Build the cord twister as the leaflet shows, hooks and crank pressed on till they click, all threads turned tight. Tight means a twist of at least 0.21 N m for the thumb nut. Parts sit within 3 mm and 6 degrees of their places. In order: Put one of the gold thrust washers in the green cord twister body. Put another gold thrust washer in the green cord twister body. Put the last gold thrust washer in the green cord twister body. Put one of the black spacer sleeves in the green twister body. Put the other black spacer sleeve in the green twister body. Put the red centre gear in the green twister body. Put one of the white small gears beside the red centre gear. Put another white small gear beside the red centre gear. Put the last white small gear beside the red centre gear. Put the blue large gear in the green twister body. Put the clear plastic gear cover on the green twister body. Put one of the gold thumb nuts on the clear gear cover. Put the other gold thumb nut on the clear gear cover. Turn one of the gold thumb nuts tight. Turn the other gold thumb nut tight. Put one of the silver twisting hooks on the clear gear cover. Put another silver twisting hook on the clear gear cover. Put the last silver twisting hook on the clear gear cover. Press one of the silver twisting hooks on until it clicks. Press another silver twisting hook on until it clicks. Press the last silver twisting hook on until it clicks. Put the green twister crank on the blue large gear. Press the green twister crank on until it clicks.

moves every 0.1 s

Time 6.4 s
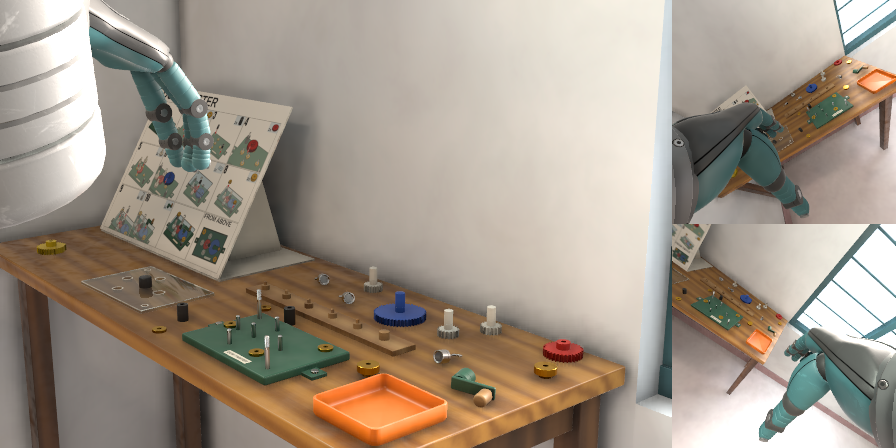C514 R457534445500600500577500564096t515488623i521606624m504606625r487607622e466506344 L389530540500600500423500436096t515512623i521394624m504394625r487393622e288520522

hold
B502500500
B509500500
B518500500
B528499500
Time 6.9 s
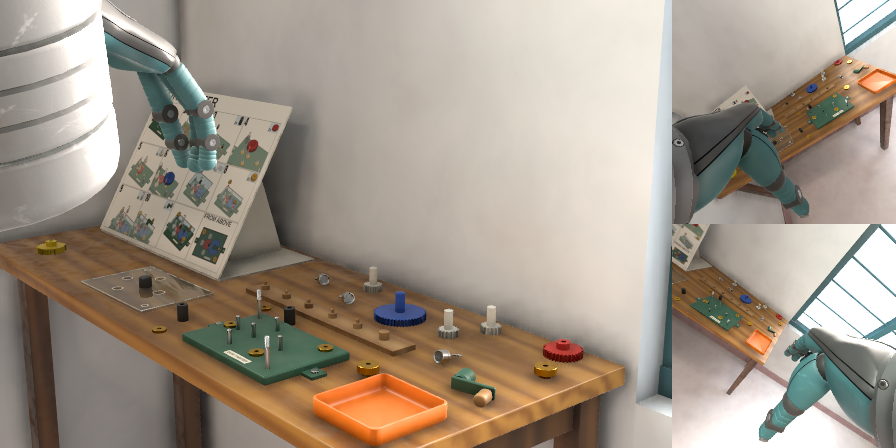C514 R459535447500600500577501564096t515488623i521606624m504606625r487607622e469506346 L391530542500600500423499436096t515512623i521394624m504394625r487393622e291520524

B536499500
B544500499
B552500499
B559499499
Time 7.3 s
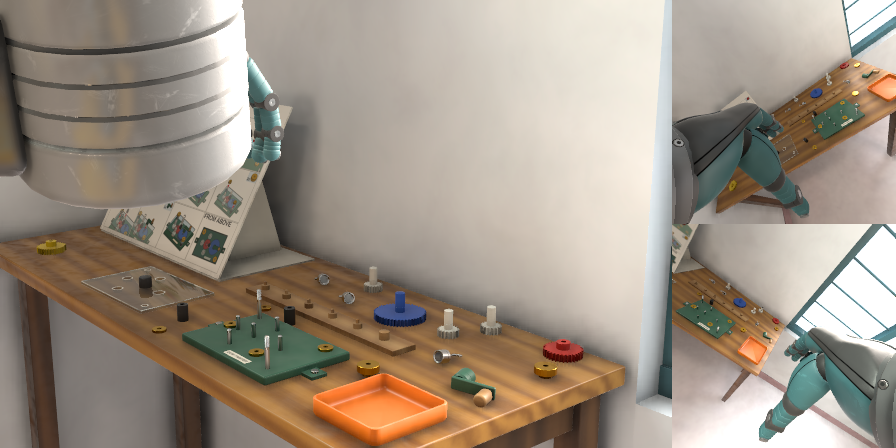C514 R473535457500600500577501564096t515488623i521606624m504606625r487607622e482506356 L405530553500600500423500436096t515512623i521394624m504394625r487393622e304520535

B564499500
B568499500
B571499500
B574499499
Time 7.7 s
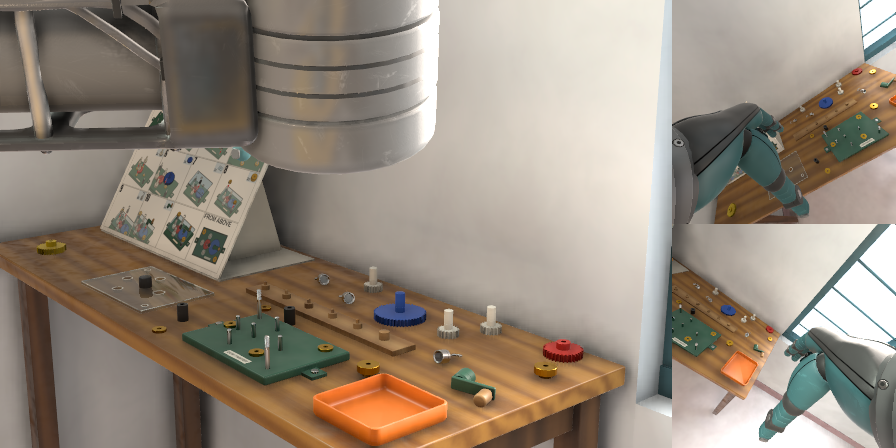C514 R495535474500600500577500564096t515488623i521606624m504606625r487607622e503506373 L427530569500600500423500436096t515512623i521394624m504394625r487393622e326520551

B575499499
B574499499
B573499500
B570499500
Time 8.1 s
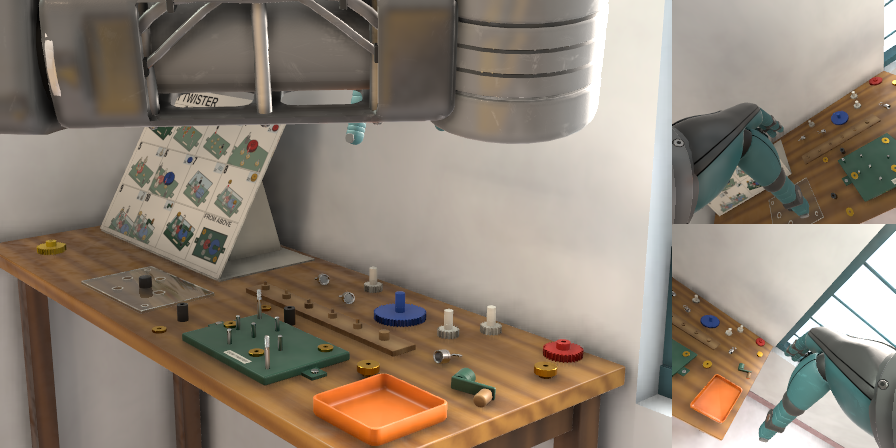C514 R519534493500600500577500564096t515488623i521606624m504606625r487607622e527506392 L451530588500600500423500437096t515512623i521394624m504394625r487393622e350520570

B567499500
B561499499
B556500499
B549500499
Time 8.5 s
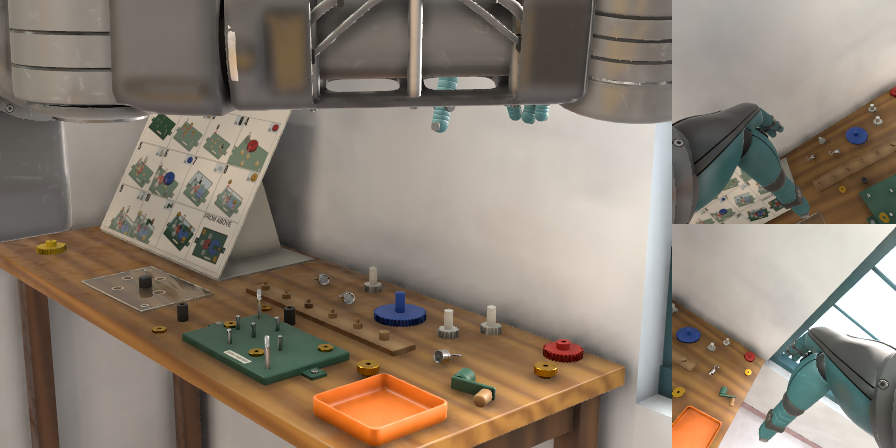C514 R537534507500600500577500563096t515488623i521606624m504606625r487607622e547506408 L470530602500600500423500437096t515512623i521394624m504394625r487393622e371520586

B541499500
B533499500
B524500500
B515500500
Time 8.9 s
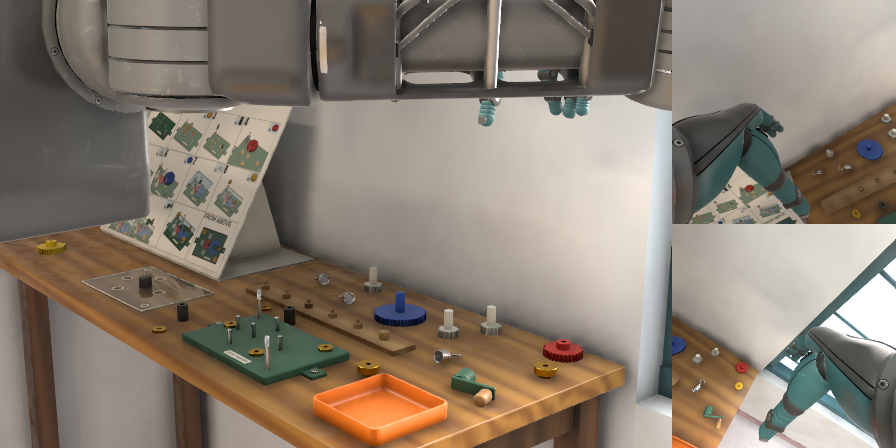C514 R551534517500600500577500563096t515488623i521606624m504606625r487607622e558506416 L483530613500600500423500437096t515512623i521394624m504394625r487393622e382520595

B506500502
B501500511
B499500527
B500500546
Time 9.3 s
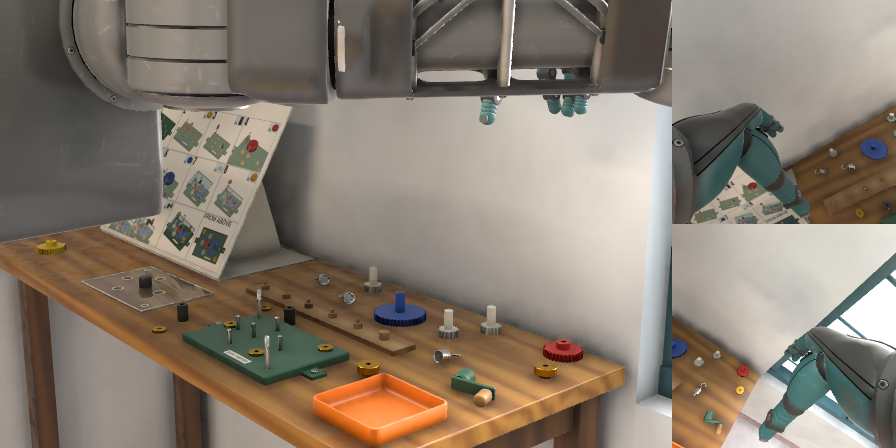C514 R550535522500600500575501566096t515488623i521606624m504606625r487607622e561506421 L479530615500600500425500434096t515512623i521394624m504394625r487393622e379520595

B500500560
B501500567
B501500566
B500500559
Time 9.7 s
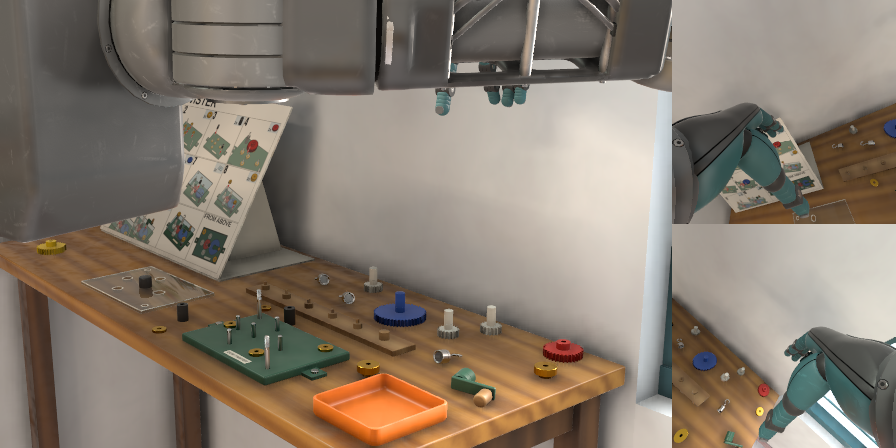C514 R537535542500600500562501578096t515488623i521606624m504606625r487607622e566506445 L451530622500600500437500422096t515512623i521394624m504394625r487393622e356520583

B500500546
B500500529
hold
hold
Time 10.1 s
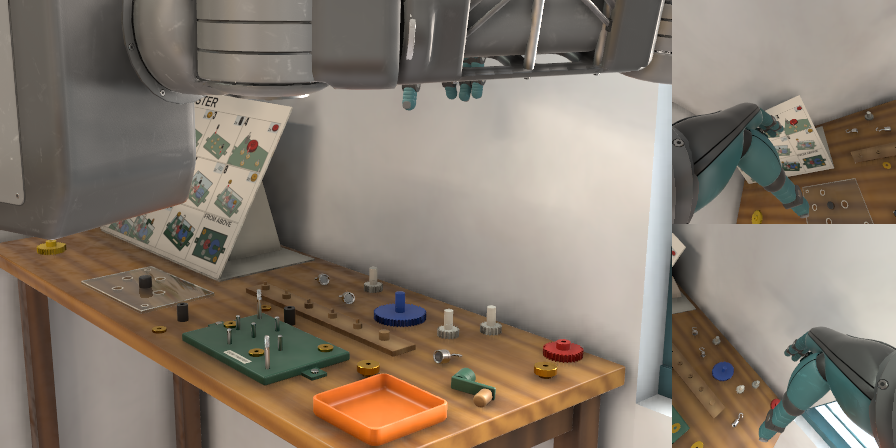C514 R529535552500600499555501584096t515488623i521606624m504606625r487607622e567506458 L436530623500600500445500416096t515512623i521394624m504394625r487393622e345520575

hold
hold
hold
hold
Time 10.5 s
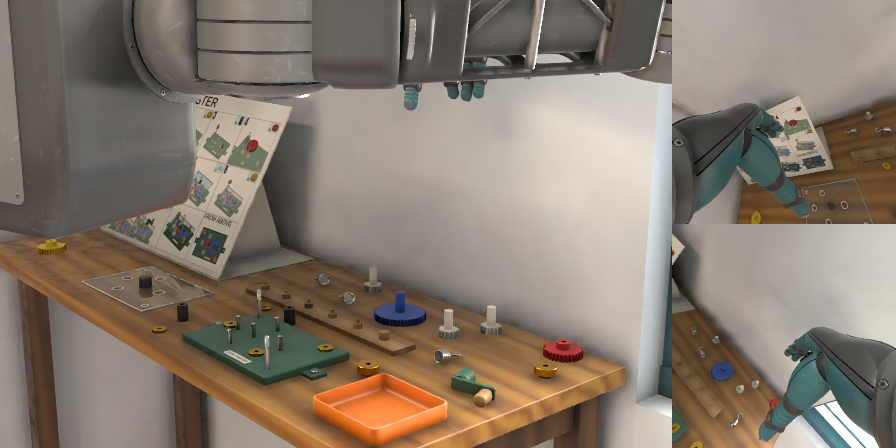C514 R530534552500600500555500584096t515488623i521606624m504606625r487607622e567506457 L437530623500600500445500417096t515512623i521394624m504394625r487393622e346520576

Li499500500m500513500r500505501
Li496500500m500539491r500528499
Li495500500m501556468r501560477
Li496500500m502545454r502558452
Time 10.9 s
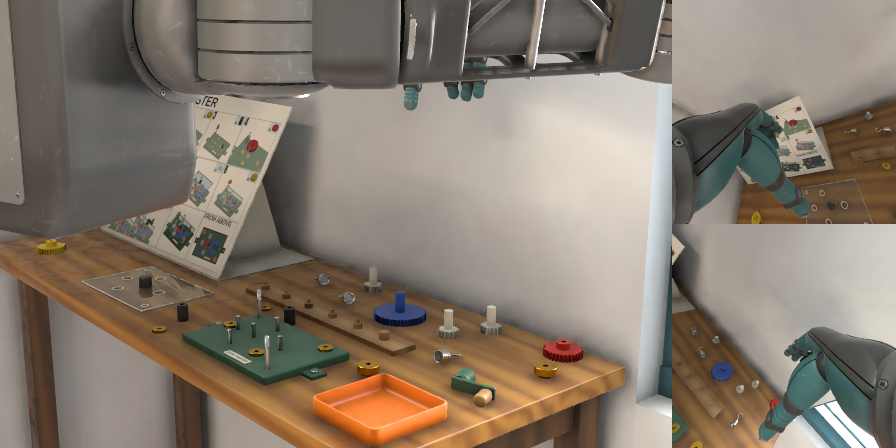C514 R530534552500600500555500584096t515488623i521606624m504606625r487607622e567506457 L437530623500600500445500417083t515512623i518394624m504435614r485428618e346520576

Lm502522461r505532448
Lr502507468
Lr500501491
Lm500500498r500500497
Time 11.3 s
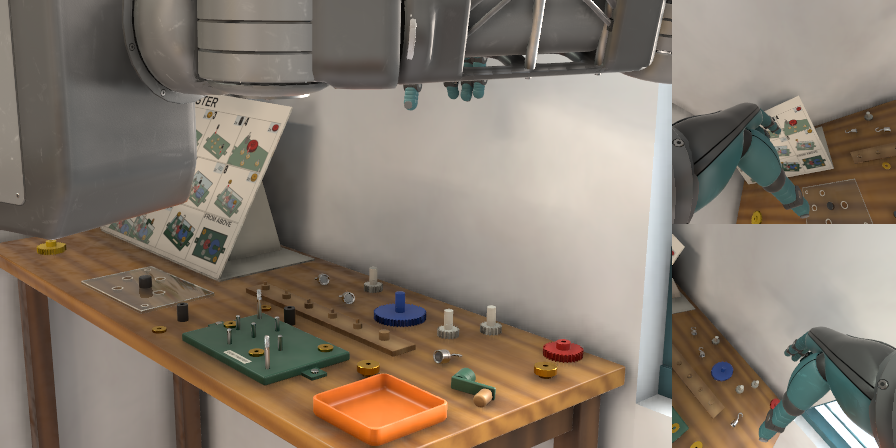C514 R530534552500600500555500584096t515488623i521606624m504606625r487607622e567506457 L437530623500600500445500417072t515512623i516395624m506457575r490460567e346520576

L502499496t500491501i499514501
L507496485t500488501i499517499
L513492472t500487501i500514496
L518489461500499500500t500490497i501514483
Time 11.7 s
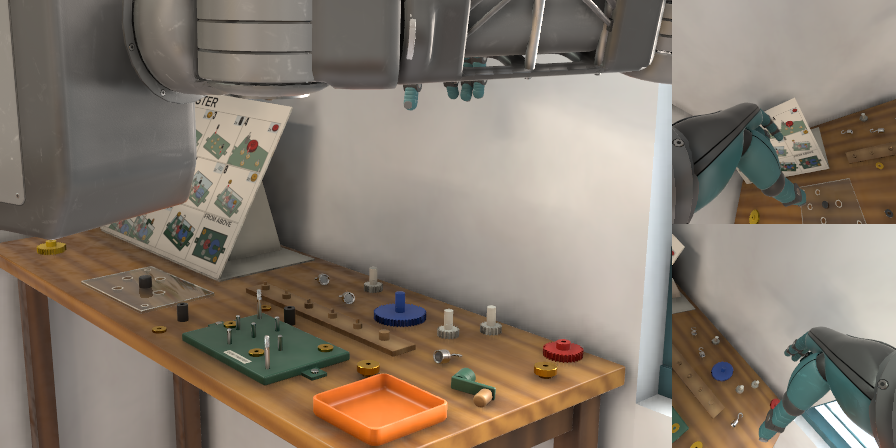C514 R530535552500600500555500584096t515488623i521606624m504606625r487607622e567506458 L439528617500600500445500417052t515501624i515412623m506456574r490460566e347520576

L521488455t500489490i501511484
L523487452500499500500t501487483i501510489
L523489451500499500500i501508498
L523496451t501489491i501505500e527495511
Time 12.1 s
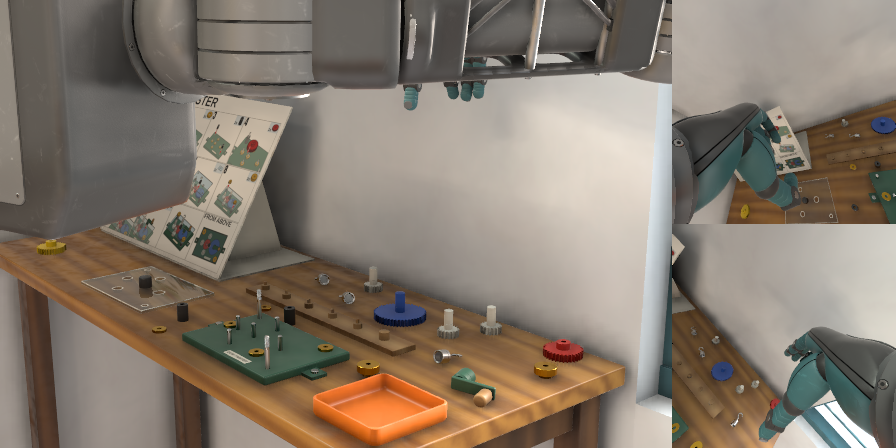C514 R530534552500600500555500584096t515488623i521606624m504606625r487607622e567506458 L448523598500600500446500416029t516485609i516426608m506456574r490460566e357521581

L521508454t500493498i500501500e522493508
L518524460500499500500t500492498i501508497m500500498r500500499e514501505
L514539468t500498500i500502500m500500499r500500501
L512547474t500499500m500500501r500500501
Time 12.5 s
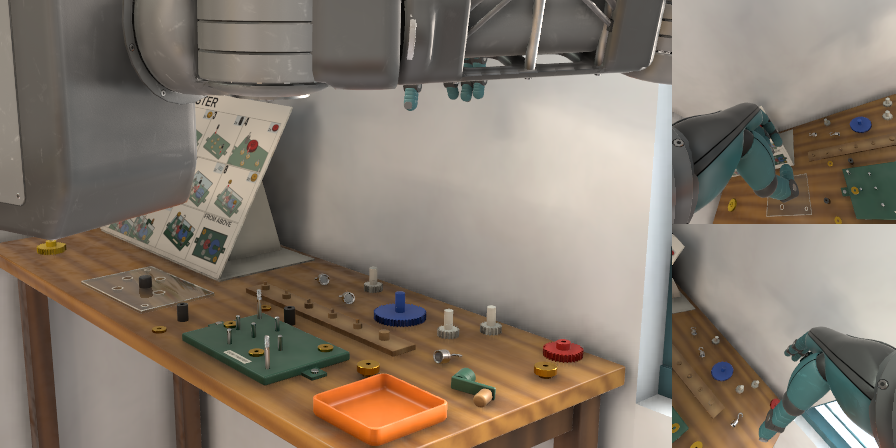C514 R530535552500600500555501584096t515488623i521606624m504606625r487607622e567507458 L456532582500600501448501415017t517477606i517433607m506456573r490460566e363521583

L511549478499500500500t500499500m500500501
L510551479t500499500
L510551479
L509551479
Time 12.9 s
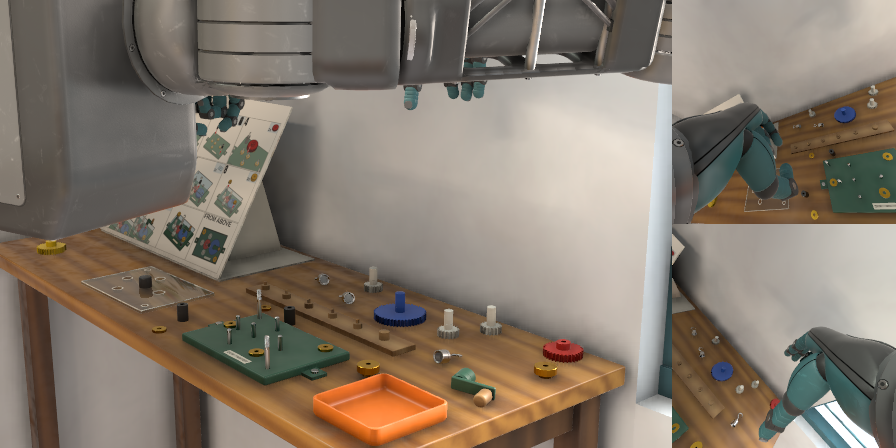C514 R530534552500600500555500584096t515488623i521606624m504606625r487607622e567506458 L460552573499600500448500415017t517476607i517431608m506456574r490460567e365531581

L510550479e506522494
L510550479500499499500e507522493
L510550479
L510551479
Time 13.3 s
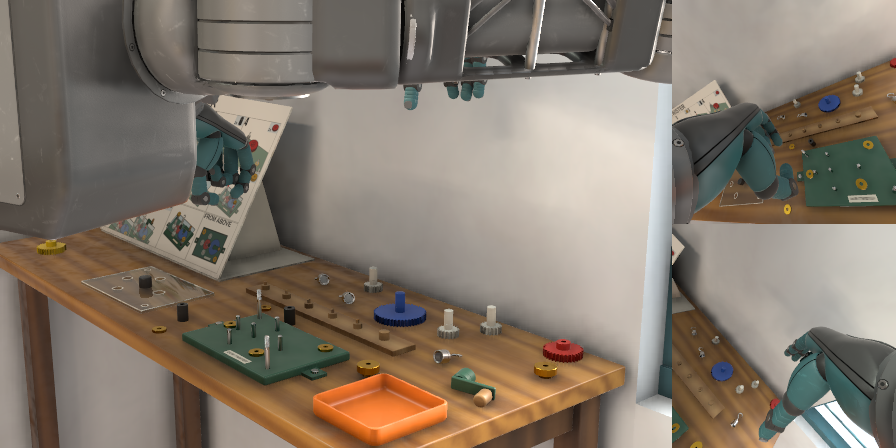C514 R530534552500600500555500584096t515488623i521606624m504606625r487607622e567506458 L464573564500600500448500414018t517476607i517431608m506456574r490460567e369541578

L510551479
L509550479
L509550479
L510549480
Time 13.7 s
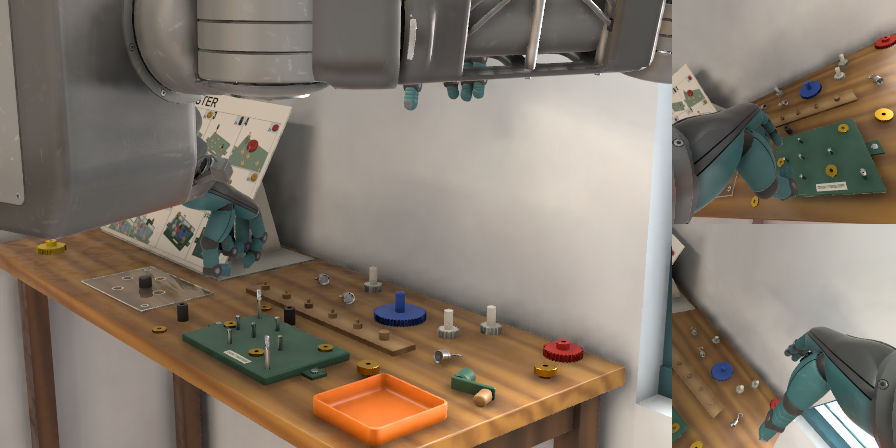C514 R530534552500600500555500584096t515488623i521606624m504606625r487607622e567506458 L468594556500600501448500414018t517476607i517431608m506456574r490460567e373551573

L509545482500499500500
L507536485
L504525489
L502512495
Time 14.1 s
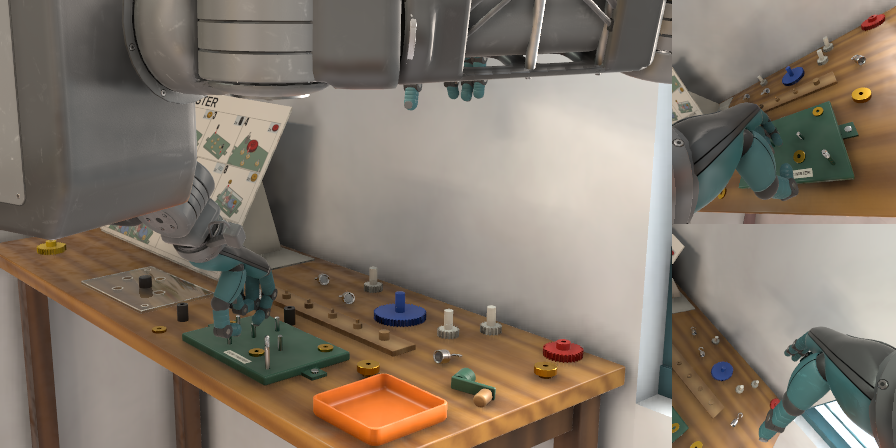C514 R530534552500600500555500584096t515488623i521606624m504606625r487607622e567506458 L471609550499600501449500414018t517476607i517431608m506456574r490460567e376559568

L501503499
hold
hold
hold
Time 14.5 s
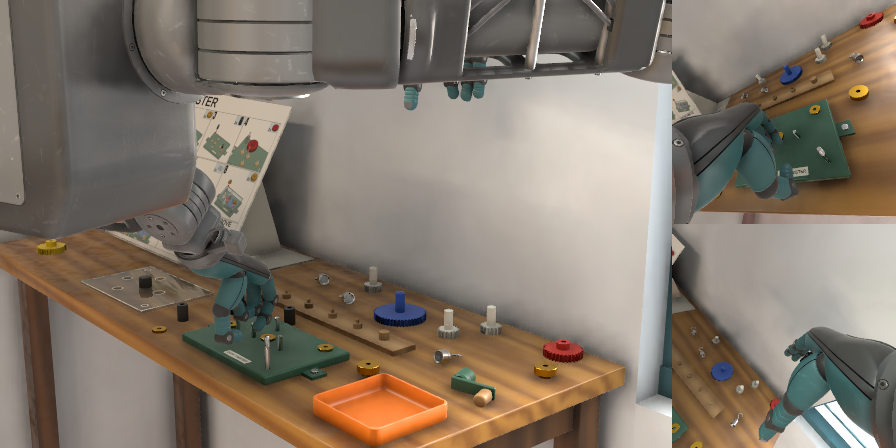C514 R530534552500600500555500584096t515488623i521606624m504606625r487607622e567506458 L471610549500600501449500414018t517476607i517431608m506456574r490460567e376560567

L507495502500504500500
L516491504500508500500
L528492507500512500500
L536497508500515500500
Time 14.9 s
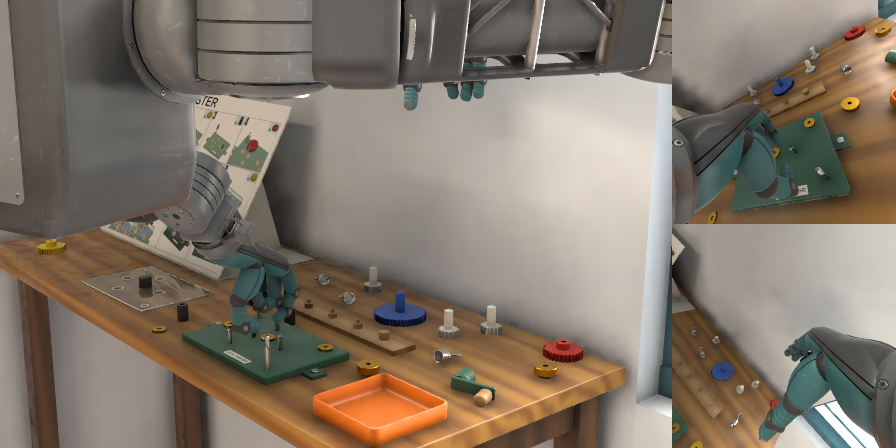C514 R530535552500600500555500584096t515488623i521606624m504606625r487607622e567506458 L479608551499600501439500421018t517476607i517431608m506456574r490460567e380558569

L539500508500516500500e523492507
L536502507500515500500e523492506
L529505506500513500500
L520508504500509500500
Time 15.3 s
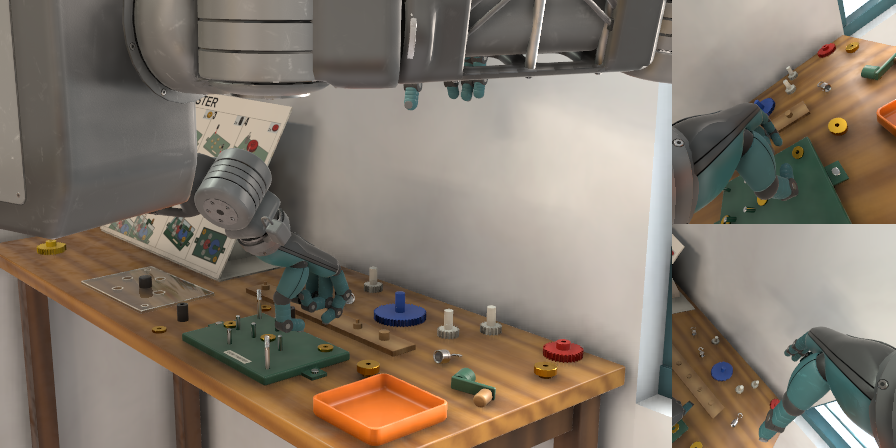C514 R530534552500600500555500584096t515488623i521606624m504606625r487607622e567506458 L493609554499600501424500435018t517476607i517431608m506456574r490460567e389556571

L510506502500505499500
hold
hold
hold
